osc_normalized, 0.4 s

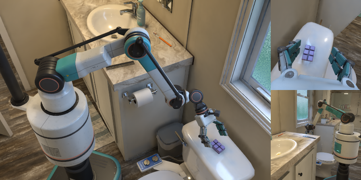R 185 -772 381, -39 -59 -71, -84 55 0, 101. Camera -706 -687 1604, 65 25 -72, 33 -94 -3

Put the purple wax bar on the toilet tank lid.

[-0.161, 0.155, 0.398, 0.001, 0.003, -0.011, -0.99]
